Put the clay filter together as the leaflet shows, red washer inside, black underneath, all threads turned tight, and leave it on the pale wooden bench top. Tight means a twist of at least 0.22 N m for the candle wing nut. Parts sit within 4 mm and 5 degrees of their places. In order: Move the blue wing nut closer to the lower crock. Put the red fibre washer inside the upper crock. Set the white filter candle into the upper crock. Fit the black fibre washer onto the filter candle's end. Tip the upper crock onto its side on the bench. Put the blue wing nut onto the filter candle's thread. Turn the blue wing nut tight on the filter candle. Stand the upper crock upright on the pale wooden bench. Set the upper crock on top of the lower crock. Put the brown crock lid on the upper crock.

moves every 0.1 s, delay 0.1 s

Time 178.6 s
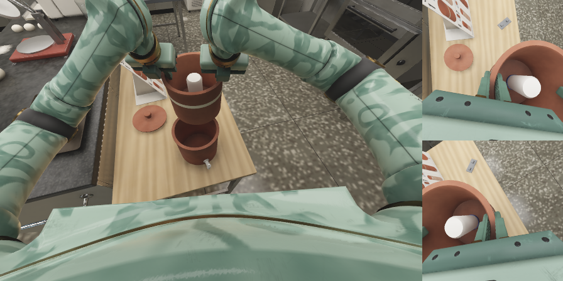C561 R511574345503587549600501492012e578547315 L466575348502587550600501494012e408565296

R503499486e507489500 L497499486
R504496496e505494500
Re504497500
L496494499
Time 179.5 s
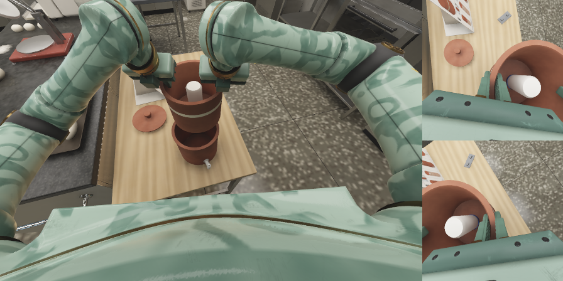C561 R511575341503588548600501492012e579544315 L466575344503587549600501493012e406564295

R502497478 L495497477
R501497474 L494497473
R501498476e503483501 L494498475
R501500486500499501500 L494500485499501501500
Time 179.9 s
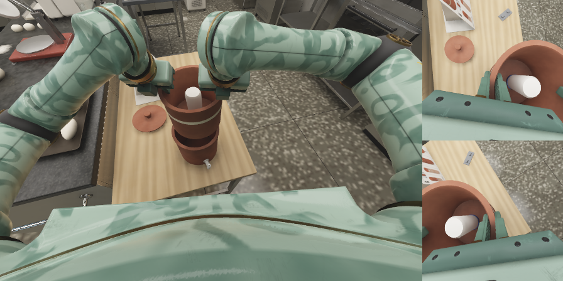C561 R511576334504587549600500492012e579540315 L465576337503587549600501494012e402562293

R500501495499499501500 L493500495498501501500
R501502499500500501500 L494501499
R502502500 L495501499500501500500
R503501499 L496501499
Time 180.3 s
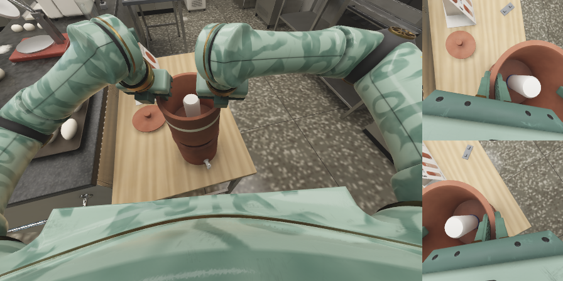C561 R510579330503589546600501492012e578539315 L464579333502588548600501493012e400562292

R504500499 L497500499
R503500500 L497500499
R503500500 L496500499
R503499499 L496498499
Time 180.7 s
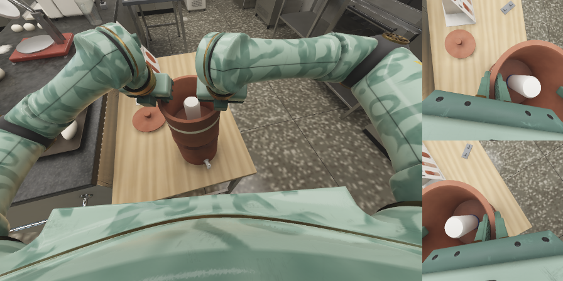C561 R510581330503588547600501492012e578541315 L464581333502588547600501493012e400565291

R503496499
hold
hold
R503499500 L496499499e499505496
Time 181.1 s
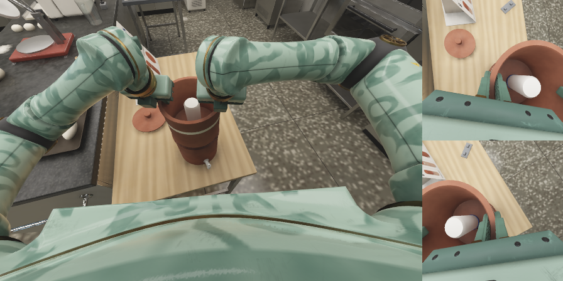C561 R510582330503588546600501492012e578542315 L464582333502588547600501493012e400565290

R503503499 L496502499e500509494
R503503499 L496502499
R503501499 L496500499
R503500499 L496500499
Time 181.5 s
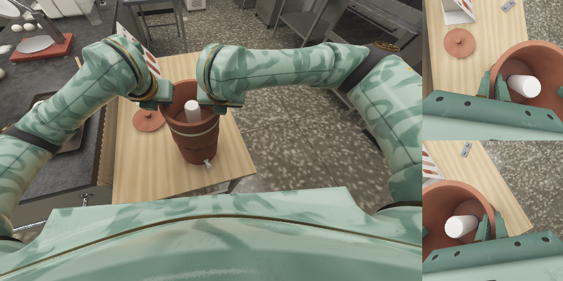C561 R510585330503588547600501492012e578544315 L464585333502588547600501493012e401569289

R503499499 L497499499
R503499500
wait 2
R503499500501499501532 L496499499500501500532
hold
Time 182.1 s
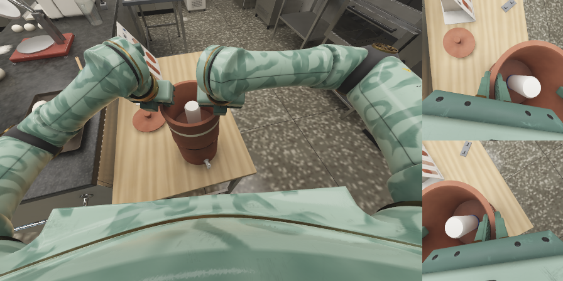C561 R510585330503589546600501491012e578545315 L464585334502588547600501494012e401570289

hold
L500499499
hold
hold
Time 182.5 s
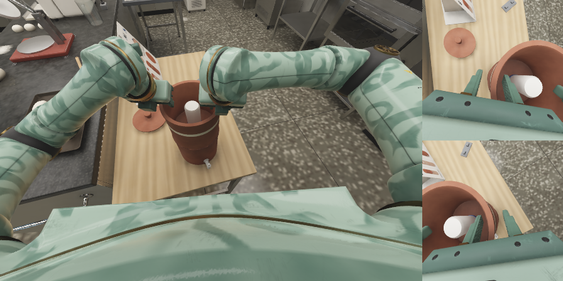C561 R510585330502588547600501492044e579545315 L463585334503588547600501493044e400570288

hold
hold
hold
L501499500
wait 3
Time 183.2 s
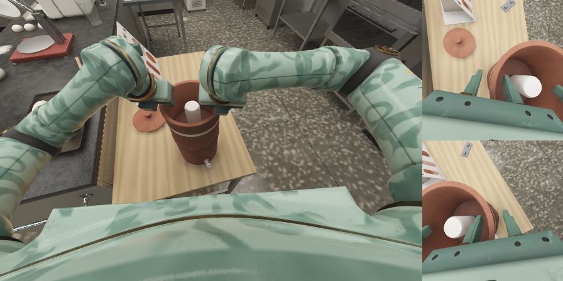C561 R510585330502588547600502492044e579545315 L463585334503588547600501493044e400570288

R500482498 L500482498
R500465497e499469504 L500465496
R500460496e496465502 L500459496
R502463496e499466500 L498462496e491454510
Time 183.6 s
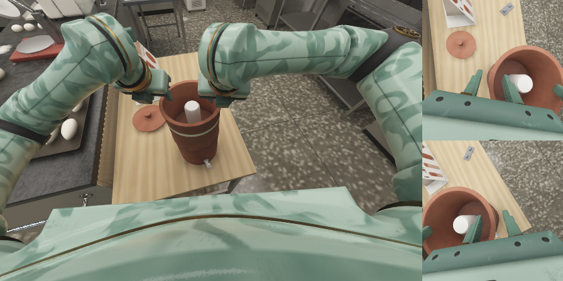C561 R510573329502588547600502492044e579535316 L463573333503588548600501493044e399557293

R509471496e507473497 L491471498500500501500
R518483496500500499500e516485495 L482483498
R530491495e528494491 L470491498
R538499495e538503487 L460499499500500500504
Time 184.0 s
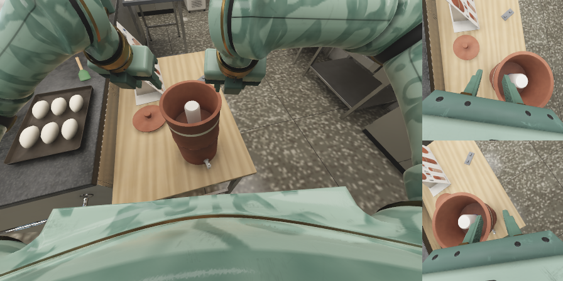C561 R516565328502588548600501493044e582527315 L457565332502588548600502492044e394548293

R536512501499500500500e538520486 L460511505499500499500
R530525511e532536486 L464523514499499500505
R522535520498500500500e523545486 L471533524499498500500
R515541523498500501500e515548486 L477539529499498500504
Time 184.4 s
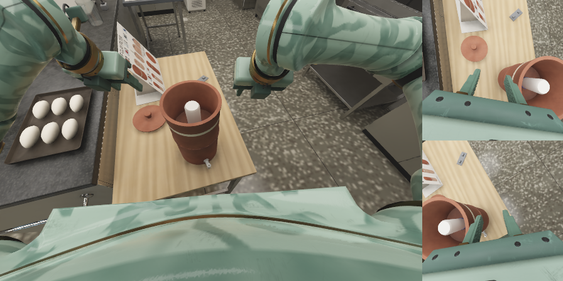C561 R530572330502589547600502493044e598536309 L441572336503589546600501493053e385557281

R514544521e513546483 L481542529
R515545517e512541480 L484542528500499500505
R518545511500500500500e514535477 L485543527
R520545506499500501500e516530475 L485544527500498501500
